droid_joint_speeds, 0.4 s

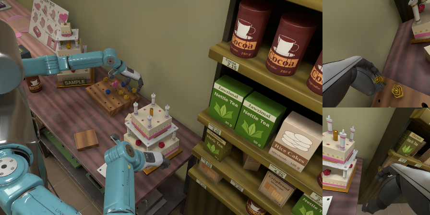R joints 98 67 -93 135 46 -67 93, 490 -211 192, 3 26 -96, 98 -17 -1, 78, tips 15 0 124, 21 93 125, 4 93 125. L joints 60 43 -42 76 57 -58 0, 655 327 85, -1 0 -100, -95 31 1, 17, tips 15 -32 124, 24 -64 125, 6 -63 125. Torso joints 186. Base. Camera 247 -720 1007, 35 64 -68, 89 -46 3

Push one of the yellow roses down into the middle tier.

[0.00, 0.00, 0.00, 0.00, 0.00, 0.00, 0.00, 0.19, 0.000, 0.000, 0.000, 0.000, 0.000, 0.000, 0.000, 0.000, 0.000, 0.20, 0.07, 0.05, 0.36, 0.01, -0.40, 0.23, 0.98, 0.000, 0.000, 0.000, 0.000, 0.000, 0.000, 0.000, 0.000, 0.000, 0.000, 0.000, 0.000, 0.000]
